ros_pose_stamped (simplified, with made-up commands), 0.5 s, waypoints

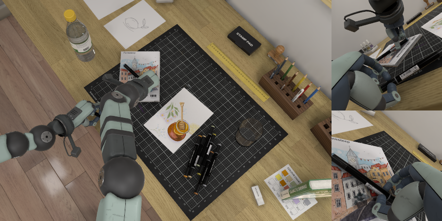R 734 -273 10, 26 13 -96, 66 -75 8, 4, tips 15 26 90, 15 47 92, 5 38 52, -8 36 47. L 621 -133 21, 21 -43 -88, -78 46 -42, 2, tips 15 -28 91, 16 -47 92, 5 -38 53, -9 -36 47. Camera 252 -327 945, 38 -1 -93, -3 -100 0
right_pose: {position: {x: 0.7336, y: -0.2729, z: 0.0100}, orientation: {x: -0.923, y: -0.356, z: -0.148, w: 0.015}}
right_gripper: {position: 0.0045}
right_thumb: {thumb_x: 0.0152, thumb_y: 0.0256, thumb_z: 0.0900}
right_index: {index_x: 0.0155, index_y: 0.0472, index_z: 0.0918}
right_middle: {middle_x: 0.0055, middle_y: 0.0381, middle_z: 0.0524}
right_ring: {ring_x: -0.0083, ring_y: 0.0358, ring_z: 0.0469}
left_pose: {position: {x: 0.6206, y: -0.1325, z: 0.0209}, orientation: {x: 0.455, y: -0.855, z: 0.249, w: 0.007}}
left_gripper: {position: 0.0021}
left_thumb: {thumb_x: 0.0151, thumb_y: -0.0277, thumb_z: 0.0910}
left_index: {index_x: 0.0158, index_y: -0.0472, index_z: 0.0922}
left_middle: {middle_x: 0.0054, middle_y: -0.0376, middle_z: 0.0525}
left_ring: {ring_x: -0.0086, ring_y: -0.0360, ring_z: 0.0471}

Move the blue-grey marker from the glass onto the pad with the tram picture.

right_pose: {position: {x: 0.7336, y: -0.2734, z: 0.0095}, orientation: {x: -0.922, y: -0.357, z: -0.147, w: 0.014}}
right_gripper: {position: 0.0284}
right_thumb: {thumb_x: 0.0125, thumb_y: 0.0080, thumb_z: 0.0905}
right_index: {index_x: 0.0136, index_y: 0.0625, index_z: 0.0909}
right_middle: {middle_x: 0.0055, middle_y: 0.0371, middle_z: 0.0588}
right_ring: {ring_x: -0.0082, ring_y: 0.0337, ring_z: 0.0542}
left_pose: {position: {x: 0.6206, y: -0.1324, z: 0.0209}, orientation: {x: 0.456, y: -0.855, z: 0.248, w: 0.007}}
left_gripper: {position: 0.0000}
left_thumb: {thumb_x: 0.0166, thumb_y: -0.0362, thumb_z: 0.0866}
left_index: {index_x: 0.0167, index_y: -0.0412, index_z: 0.0883}
left_middle: {middle_x: 0.0054, middle_y: -0.0375, middle_z: 0.0531}
left_ring: {ring_x: -0.0085, ring_y: -0.0360, ring_z: 0.0470}
